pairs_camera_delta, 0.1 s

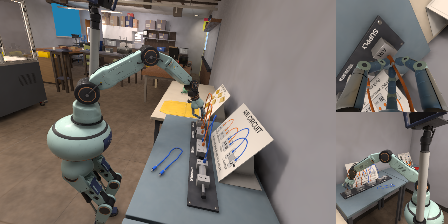R 246 36 1169, 36 84 41, 93 -35 -10, 15, tips 0 -14 145, 15 9 146, -13 9 146. Base. Camera 572, 10 -91 -41

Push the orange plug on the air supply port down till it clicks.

position x=+0 y=+0 z=+0 rotation rx=+0.0 ry=+0.0 rz=+0.1 grip=+1 thumb thumb_x=+0 thumb_y=-1 thumb_z=+1 index index_x=-1 index_y=-1 index_z=+1 middle middle_x=+0 middle_y=-1 middle_z=+1
